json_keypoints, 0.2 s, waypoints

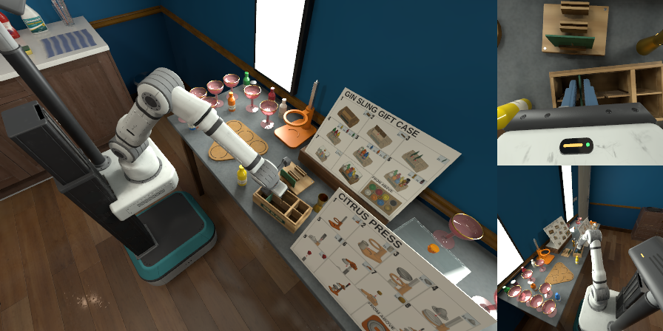R 417 -484 59, 41 5 -91, 11 -99 0, 14. Base. Camera 9 -796 857, 40 47 -79, 77 -64 0
{"arm": {"points": [367.9, -489.5, 168.5, 414.8, -467.3, 59.0, 418.4, -500.8, 58.9]}, "base": [0.0, 0.0, 0.000]}

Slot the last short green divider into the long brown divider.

{"arm": {"points": [367.7, -487.0, 204.2, 415.9, -468.5, 94.6, 417.4, -500.4, 94.6]}, "base": [0.0, 0.0, 0.001]}
